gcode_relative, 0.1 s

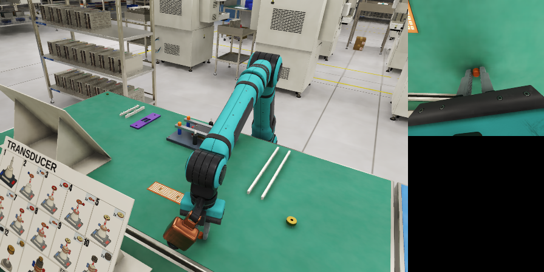R 893 -212 816, 0 -1 -100, 10 100 -1, 19. Camera 1453 -149 1460, -86 -11 -50, -16 99 6

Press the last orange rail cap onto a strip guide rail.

G91 G1 X0.0 Y0.0 Z0.0 A0.0 B0.0 C0.0 S0.0
